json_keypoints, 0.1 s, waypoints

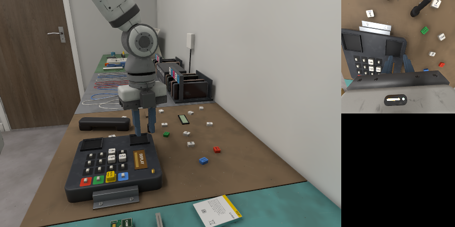R 525 -23 74, 0 0 -100, 100 1 0, 28. Base. Camera 369 -506 339, 39 83 -40, 90 -43 0
{"arm": {"points": [524.4, -22.9, 193.7, 500.8, -23.4, 73.6, 548.8, -23.0, 73.8]}, "base": [0.0, 0.0, 0.000]}

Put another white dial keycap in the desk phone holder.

{"arm": {"points": [553.6, -14.6, 190.0, 530.5, -17.3, 69.9, 578.3, -12.4, 70.2]}, "base": [-0.8, 0.0, 0.000]}
